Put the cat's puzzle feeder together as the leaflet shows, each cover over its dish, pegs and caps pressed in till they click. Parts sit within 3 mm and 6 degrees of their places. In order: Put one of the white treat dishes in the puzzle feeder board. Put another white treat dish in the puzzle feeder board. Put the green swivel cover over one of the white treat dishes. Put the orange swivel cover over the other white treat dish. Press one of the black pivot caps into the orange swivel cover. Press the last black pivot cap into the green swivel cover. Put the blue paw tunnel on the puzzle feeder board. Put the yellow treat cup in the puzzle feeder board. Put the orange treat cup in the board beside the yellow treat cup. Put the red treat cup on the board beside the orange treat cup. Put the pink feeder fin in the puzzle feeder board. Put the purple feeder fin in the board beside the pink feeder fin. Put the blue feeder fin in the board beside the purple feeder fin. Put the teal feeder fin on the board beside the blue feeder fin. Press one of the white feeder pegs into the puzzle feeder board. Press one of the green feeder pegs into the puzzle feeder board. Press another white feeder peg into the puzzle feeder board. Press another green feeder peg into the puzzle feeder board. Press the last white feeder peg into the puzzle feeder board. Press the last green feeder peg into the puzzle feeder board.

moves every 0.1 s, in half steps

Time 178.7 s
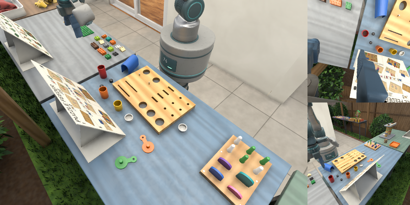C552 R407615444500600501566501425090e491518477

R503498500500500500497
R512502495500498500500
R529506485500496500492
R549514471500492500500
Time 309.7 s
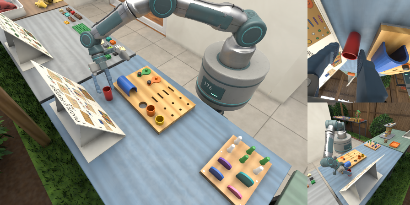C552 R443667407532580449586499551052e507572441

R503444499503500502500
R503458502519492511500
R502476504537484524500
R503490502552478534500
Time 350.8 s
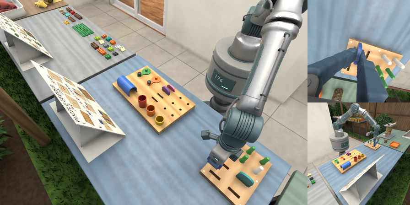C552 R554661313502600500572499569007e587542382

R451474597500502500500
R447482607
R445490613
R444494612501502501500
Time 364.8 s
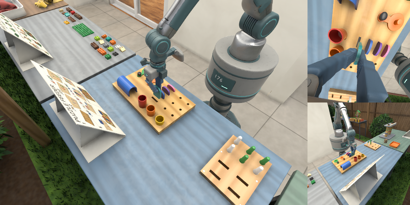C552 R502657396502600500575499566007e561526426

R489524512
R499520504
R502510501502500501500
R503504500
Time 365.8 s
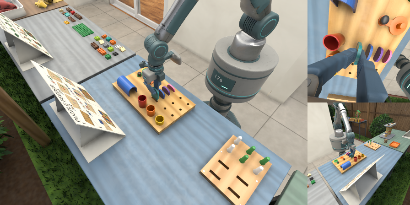C552 R500663398501600500576499565007e558528426

hold
R504498498
hold
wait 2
R502502501
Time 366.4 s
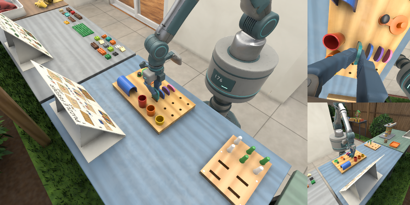C552 R500663398501600500576499565007e558528426

R500506503
R500508503
R500506500
R500504500500500500500
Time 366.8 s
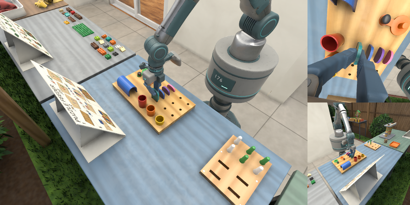C552 R500665398501600500576499565007e557529426

R502504501
R502508501
R503514500
R503516500
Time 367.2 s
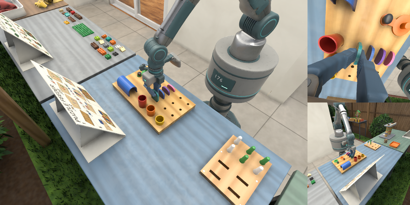C552 R500667398501600500576499565007e556531425

R503516500
hold
hold
hold
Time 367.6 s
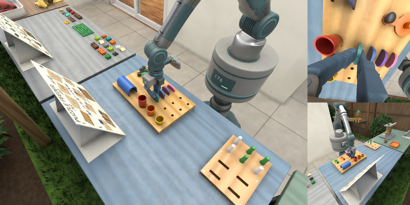C552 R500669398501600500576499565007e555532424

R502500501500500500509
hold
hold
R503496500
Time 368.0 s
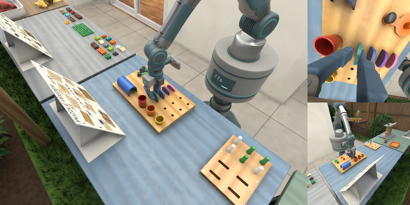C552 R500670398501600500576499565016e555532424

hold
R504494501
R503486503
R502476501
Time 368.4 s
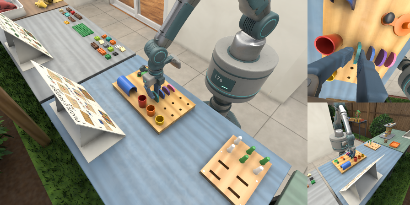C552 R500668398501600500576499565016e555531425

R503464500
R503456500
R511450493500500500503
R523448483
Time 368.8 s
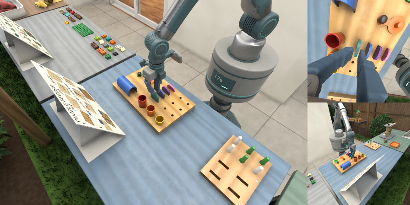C552 R501659397501600500576499565019e560527426

R545454465501500498505
R569464443
R585476428501500498504
R596486422
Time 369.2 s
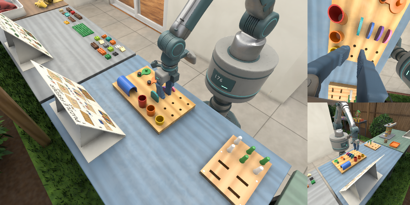C552 R516652385501600501576498565025e569521423

R600494420
R601496418500498497500
R601498418
R599498419
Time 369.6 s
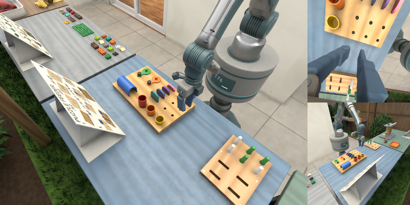C552 R537652367502600502575497566025e580519415

R599498419500498497503
R601498418
R600500420
R596500422498500496500
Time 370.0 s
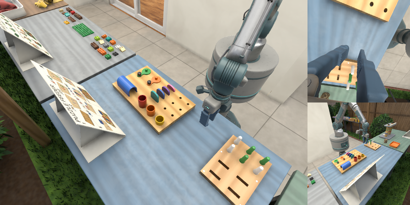C552 R555652352502600503575497566028e590519406

R589502427
R581506433
R572510443
R561512452500498497500
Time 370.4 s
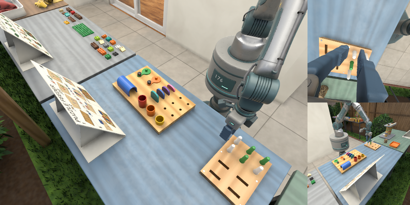C552 R574654336503600503575496566028e597522398

R547518462
R533524473
R519526485
R508522497
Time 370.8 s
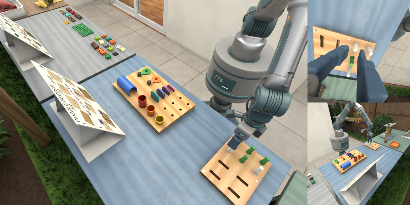C552 R580659330504600503574495567028e600526392

R503516503
R501508501
R501502501
R500500503
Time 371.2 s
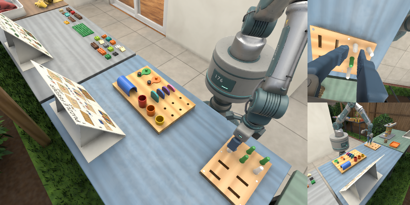C552 R580662330504600503574495567028e599528390

hold
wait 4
R499496504
hold
hold
